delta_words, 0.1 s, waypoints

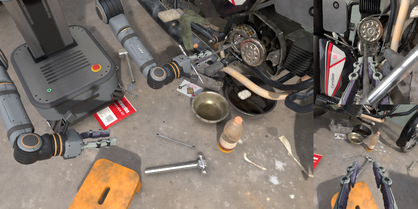R -169 709 363, 77 50 39, 58 -32 -75, 36. L 182 691 702, 84 7 53, 6 97 -23, 8. Camera 1109, -1 82 57, 100 2 0

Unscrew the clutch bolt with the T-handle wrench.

R right 0 tipaway 0 L right 2 down 5 near 3 tipnear 18 ccw 1 tipright 13 close 8
